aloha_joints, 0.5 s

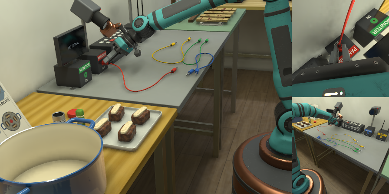R joints -32 8 104 43 24 -14, 719 492 911, 47 62 -62, -37 78 50, 12. Camera -570 1464 1439, 67 -62 -41, -70 -71 -6
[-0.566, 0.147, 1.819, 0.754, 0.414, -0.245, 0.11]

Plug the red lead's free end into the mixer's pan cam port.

[-0.570, 0.144, 1.826, 0.760, 0.394, -0.249, 0.28]
